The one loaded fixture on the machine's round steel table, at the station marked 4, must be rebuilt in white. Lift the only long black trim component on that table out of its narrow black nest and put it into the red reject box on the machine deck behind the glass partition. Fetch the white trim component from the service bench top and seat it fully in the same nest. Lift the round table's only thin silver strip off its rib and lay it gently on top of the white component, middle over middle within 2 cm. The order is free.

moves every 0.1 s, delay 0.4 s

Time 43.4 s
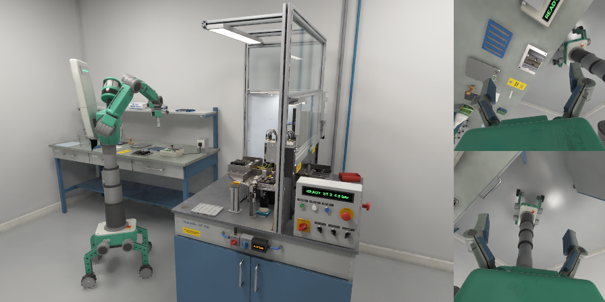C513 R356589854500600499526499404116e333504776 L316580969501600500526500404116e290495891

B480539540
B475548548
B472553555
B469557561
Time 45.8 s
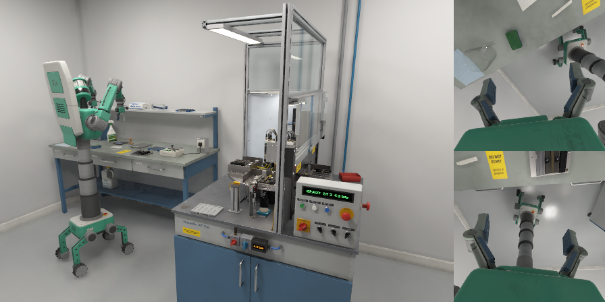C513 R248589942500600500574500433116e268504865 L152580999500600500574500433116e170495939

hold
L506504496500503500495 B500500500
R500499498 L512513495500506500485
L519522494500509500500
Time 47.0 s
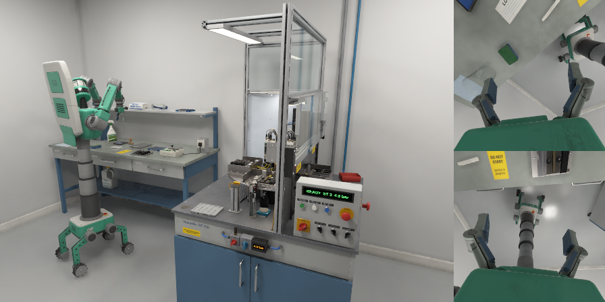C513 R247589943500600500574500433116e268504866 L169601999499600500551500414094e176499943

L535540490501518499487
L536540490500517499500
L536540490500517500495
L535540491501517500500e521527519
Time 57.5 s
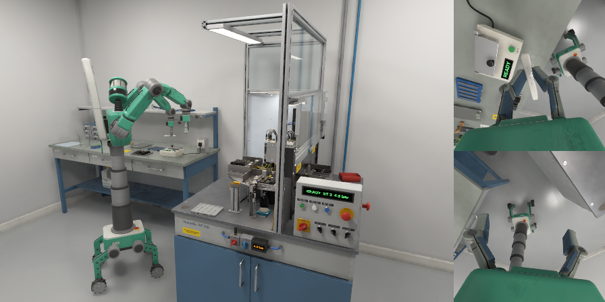C513 R423594811500600501506501400116e374507749 L374619918500600500512500401014e322511877

B537486482
B546482477
B554479472
B560477469
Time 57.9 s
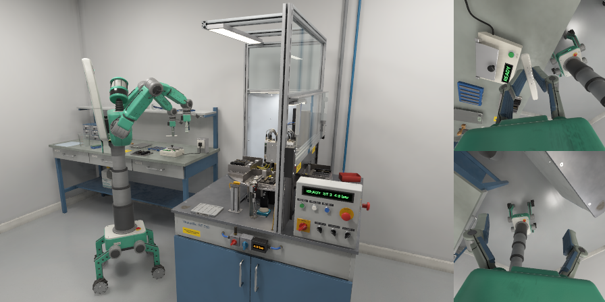C513 R426593810501600500504500400116e379507747 L380619919501600499510499400014e330510877

B564476467
B565476467
B563478467
B559479469
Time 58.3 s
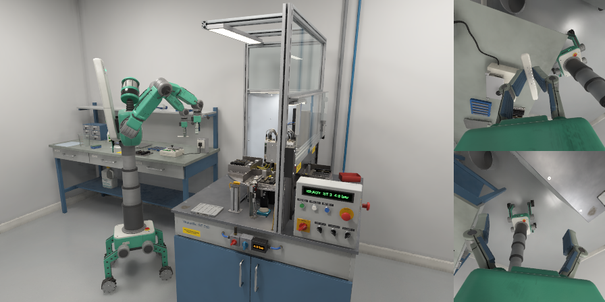C513 R451594798500600500496500400116e398507739 L413619910500600500502500400014e359511872

B554480472
B547483476
B538486480
B527490485
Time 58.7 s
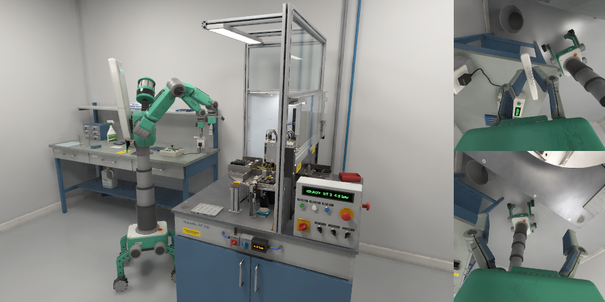C513 R478594784500600500487500401116e419507730 L451620898500600500493500400014e392511866

B516494492
hold
hold
hold
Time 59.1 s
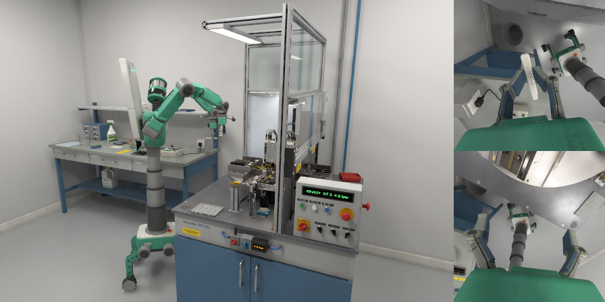C513 R495594772500600500481500402116e432507723 L474620889500600500487500401014e413510860

hold
hold
hold
hold
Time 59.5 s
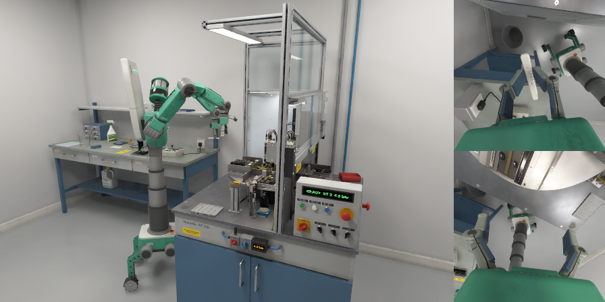C513 R495594772500600500480500402116e433507722 L475619888500600500486500401014e415510860

hold
hold
hold
R505505501500501500491 L499499500500492500500e503502505
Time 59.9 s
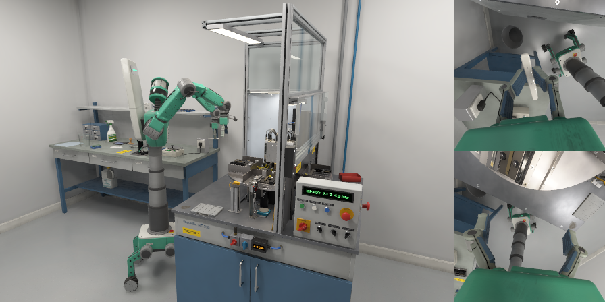C513 R495594772500600500480500402116e433507722 L475619888500600500486500401014e415511860

R511511502500502500473 L500499500500484500500e503502505
R518519503500504500500 L501499500500481500500e503502506
R524524503500505500460 L501499500500482500500
R529530504500506500460 L500499500500488500500
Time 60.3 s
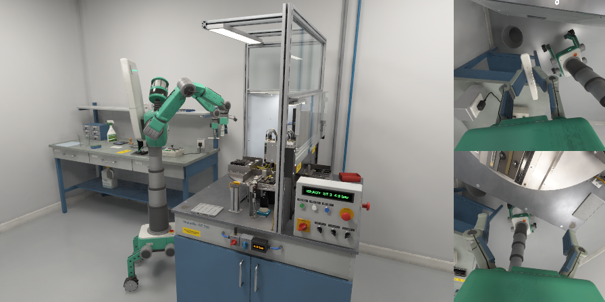C513 R496595772500600500480500402116e434508723 L475619888500600500490500400014e415510860

R533534504500506499460
R535536505500506499466
R534537505500507499470
R529539504500507499500
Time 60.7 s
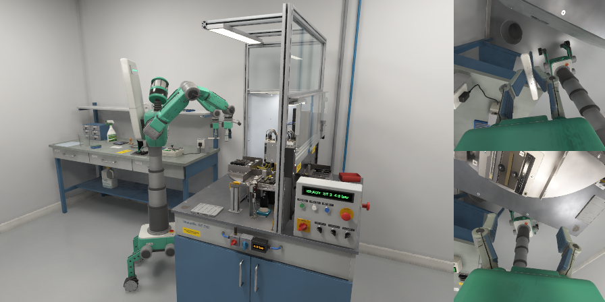C513 R506605773499600500473500404075e443516728 L476620888500600500514500401014e416511861

R523541503500507499500 L498498500
R514540502500506499500e518537509
R505536501500505499500
R500527500500504499500
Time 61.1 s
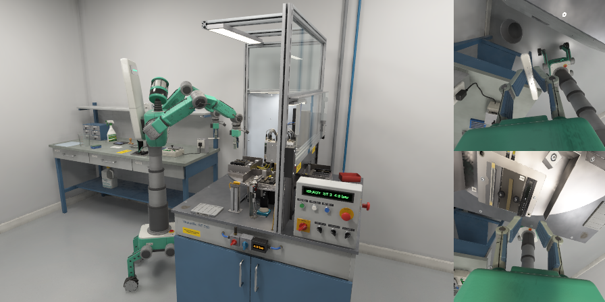C513 R520621775499600500464500407030e453531735 L476620888500600500515500401014e416511860

R499519499
R499509500501501499500
hold
hold
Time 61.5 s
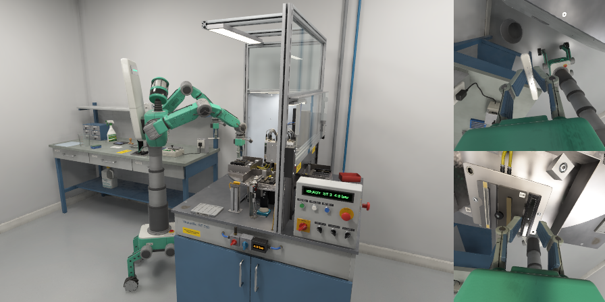C513 R524636776499600499457499410031e459542738 L476620888500600500514500401014e415511861

hold
hold
hold
R498498499
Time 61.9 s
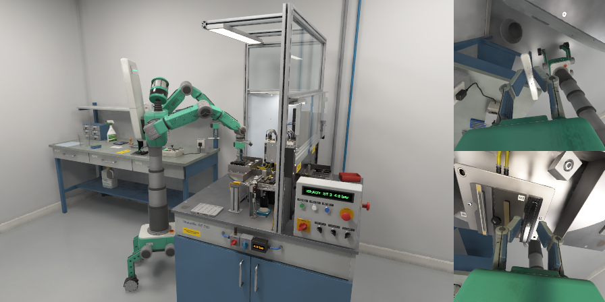C513 R524639776500600500457500410031e459543738 L476620888500600500514500401014e415510861

R498498498 L499498499
hold
hold
hold
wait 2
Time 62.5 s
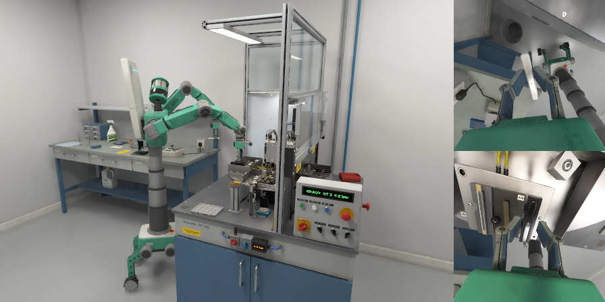C513 R524639776500600500456500410031e459543738 L476619888500600500514500401014e415511860

hold
R498504500
R498510501
R498512500
R499510500
R499508500
R499506500
hold
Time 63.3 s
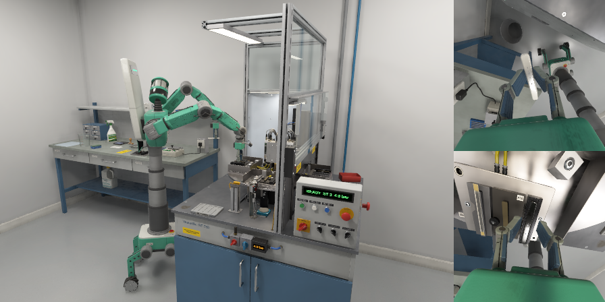C513 R524642776500600500457500410031e460545739 L476619888500600500514500401014e415510860

R498499499
R498498499500500500478
hold
hold
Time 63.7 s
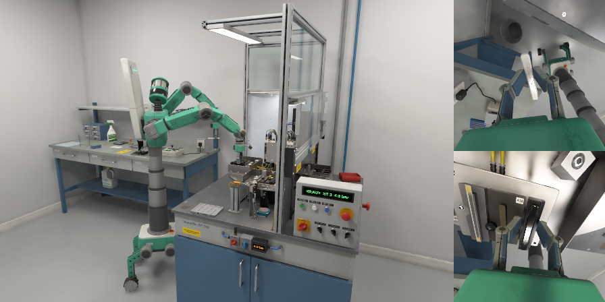C513 R524646776500600500456500410031e461547739 L476619888500600500514500401014e415510860

hold
hold
hold
R499499500500500500494
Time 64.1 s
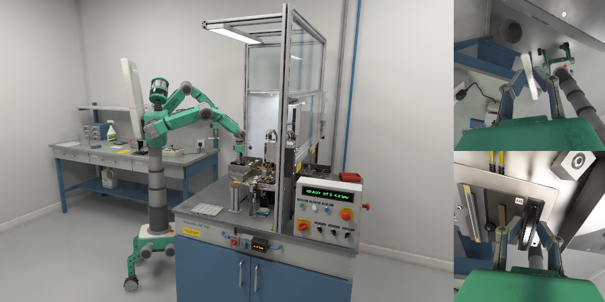C513 R524646776500600500456500410018e461546739 L476619888500600500514500401014e415510860

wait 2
R498492500
R498484500
R499472500
R497464499
R492456499499501499500
